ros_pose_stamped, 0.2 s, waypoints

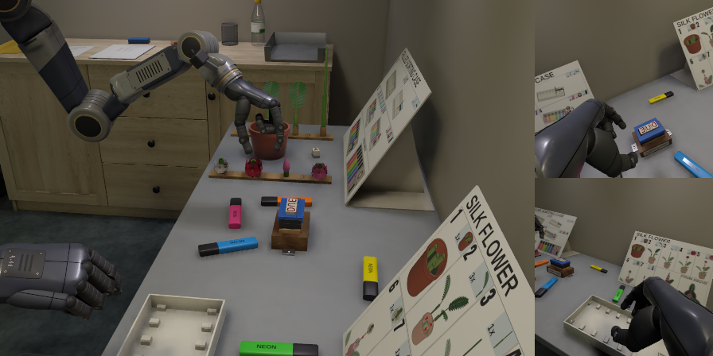R 435 -269 143, 22 50 -84, 95 8 29, 18, tips 15 24 124, 15 70 126, 7 44 74, -10 40 66, -22 39 60. L 584 177 169, 14 -34 -93, -99 0 -15, 26, tips 15 -18 124, 15 -75 125, 7 -43 74, -10 -40 65, -21 -39 59. Base. Camera 717 -769 558, -12 89 -43, 99 13 0
right_pose: {position: {x: 0.4348, y: -0.2693, z: 0.1428}, orientation: {x: -0.623, y: -0.729, z: -0.271, w: 0.081}}
right_gripper: {position: 0.0176}
right_thumb: {thumb_x: 0.0153, thumb_y: 0.0240, thumb_z: 0.1243}
right_index: {index_x: 0.0153, index_y: 0.0697, index_z: 0.1258}
right_middle: {middle_x: 0.0066, middle_y: 0.0436, middle_z: 0.0737}
right_ring: {ring_x: -0.0098, ring_y: 0.0402, ring_z: 0.0661}
right_little: {little_x: -0.0215, little_y: 0.0391, little_z: 0.0595}
left_pose: {position: {x: 0.5844, y: 0.1771, z: 0.1690}, orientation: {x: 0.687, y: -0.702, z: 0.173, w: 0.071}}
left_gripper: {position: 0.0261}
left_thumb: {thumb_x: 0.0146, thumb_y: -0.0180, thumb_z: 0.1244}
left_index: {index_x: 0.0149, index_y: -0.0751, index_z: 0.1255}
left_middle: {middle_x: 0.0065, middle_y: -0.0431, middle_z: 0.0739}
left_ring: {ring_x: -0.0097, ring_y: -0.0404, ring_z: 0.0652}
left_little: {little_x: -0.0214, little_y: -0.0392, little_z: 0.0592}
base: {forward: 0.0000, left: 0.0000, turn_left: 0.000}

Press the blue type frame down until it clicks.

right_pose: {position: {x: 0.4360, y: -0.2693, z: 0.1418}, orientation: {x: -0.623, y: -0.729, z: -0.271, w: 0.082}}
right_gripper: {position: 0.0177}
right_thumb: {thumb_x: 0.0152, thumb_y: 0.0241, thumb_z: 0.1243}
right_index: {index_x: 0.0145, index_y: 0.0695, index_z: 0.1257}
right_middle: {middle_x: 0.0066, middle_y: 0.0437, middle_z: 0.0739}
right_ring: {ring_x: -0.0099, ring_y: 0.0401, ring_z: 0.0658}
right_little: {little_x: -0.0212, little_y: 0.0394, little_z: 0.0591}
left_pose: {position: {x: 0.5637, y: 0.1959, z: 0.1914}, orientation: {x: 0.679, y: -0.708, z: 0.184, w: 0.059}}
left_gripper: {position: 0.0386}
left_thumb: {thumb_x: 0.0146, thumb_y: -0.0064, thumb_z: 0.1244}
left_index: {index_x: 0.0149, index_y: -0.0866, index_z: 0.1255}
left_middle: {middle_x: 0.0065, middle_y: -0.0428, middle_z: 0.0739}
left_ring: {ring_x: -0.0098, ring_y: -0.0404, ring_z: 0.0658}
left_little: {little_x: -0.0212, little_y: -0.0392, little_z: 0.0600}
